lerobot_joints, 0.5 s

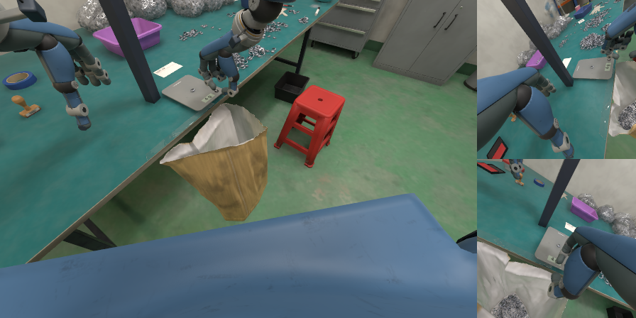R joints 133 12 27 97 -21 -11 -17, 716 -58 829, -4 3 -100, 75 66 -1, 15, tips 30 46 176, 31 104 179, 11 70 120, -19 65 106. L joints 168 3 -2 129 -6 -1 3, 583 289 942, 0 0 -100, -100 0 0, 154, tips 26 17 196, 37 -167 198, 7 -168 200, -22 -169 194. Torso joints 101. Camera 90 -13 1256, 58 -11 -81, -18 -98 0
{"right_j1.pos": 132.6, "right_j2.pos": 11.7, "right_j3.pos": 26.6, "right_j4.pos": 97.3, "right_j5.pos": -20.8, "right_j6.pos": -11.5, "right_j7.pos": -17.2, "right_grip.pos": 10, "right_thumb_x.pos": 29.7, "right_thumb_y.pos": 46.2, "right_thumb_z.pos": 175.9, "right_index_x.pos": 31.5, "right_index_y.pos": 104.2, "right_index_z.pos": 178.8, "right_middle_x.pos": 11.0, "right_middle_y.pos": 69.7, "right_middle_z.pos": 119.5, "right_ring_x.pos": -18.8, "right_ring_y.pos": 64.7, "right_ring_z.pos": 106.1, "left_j1.pos": 167.8, "left_j2.pos": 2.7, "left_j3.pos": -2.3, "left_j4.pos": 129.1, "left_j5.pos": -6.1, "left_j6.pos": -1.3, "left_j7.pos": 2.6, "left_grip.pos": 100, "left_thumb_x.pos": 26.4, "left_thumb_y.pos": 17.3, "left_thumb_z.pos": 196.4, "left_index_x.pos": 37.1, "left_index_y.pos": -167.1, "left_index_z.pos": 198.5, "left_middle_x.pos": 7.0, "left_middle_y.pos": -167.7, "left_middle_z.pos": 199.6, "left_ring_x.pos": -22.1, "left_ring_y.pos": -168.6, "left_ring_z.pos": 193.7, "t1.pos": 101.4}

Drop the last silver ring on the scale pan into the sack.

{"right_j1.pos": 119.4, "right_j2.pos": 6.3, "right_j3.pos": 35.2, "right_j4.pos": 71.6, "right_j5.pos": -19.0, "right_j6.pos": -24.6, "right_j7.pos": -20.1, "right_grip.pos": 10, "right_thumb_x.pos": 29.8, "right_thumb_y.pos": 46.3, "right_thumb_z.pos": 175.9, "right_index_x.pos": 31.7, "right_index_y.pos": 104.1, "right_index_z.pos": 178.7, "right_middle_x.pos": 11.0, "right_middle_y.pos": 69.7, "right_middle_z.pos": 119.7, "right_ring_x.pos": -18.8, "right_ring_y.pos": 64.7, "right_ring_z.pos": 105.7, "left_j1.pos": 168.0, "left_j2.pos": 2.8, "left_j3.pos": -2.3, "left_j4.pos": 129.3, "left_j5.pos": -6.2, "left_j6.pos": -1.4, "left_j7.pos": 2.6, "left_grip.pos": 100, "left_thumb_x.pos": 26.4, "left_thumb_y.pos": 17.3, "left_thumb_z.pos": 196.4, "left_index_x.pos": 37.1, "left_index_y.pos": -167.0, "left_index_z.pos": 198.5, "left_middle_x.pos": 7.0, "left_middle_y.pos": -167.7, "left_middle_z.pos": 199.6, "left_ring_x.pos": -22.1, "left_ring_y.pos": -168.6, "left_ring_z.pos": 193.7, "t1.pos": 101.3}
